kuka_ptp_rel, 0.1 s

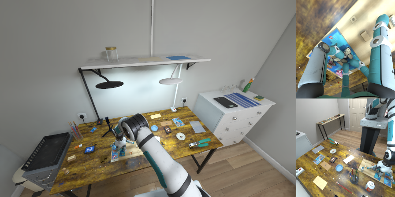R joints -31 61 81 1 38 -147, 580 316 32, -1 0 -100, -100 4 1, 23, tips 0 -19 132, 104 -34 137, 11 15 132, -11 16 132, -106 -34 135. Torso joints 727. Base. Camera 30 173 943, 82 -15 -56, -18 -98 0

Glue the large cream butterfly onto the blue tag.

PTP_REL {A1 -0.21, A2 0.16, A3 0.13, A4 -0.60, A5 -0.50, A6 2.22}
GRIP(21.4)
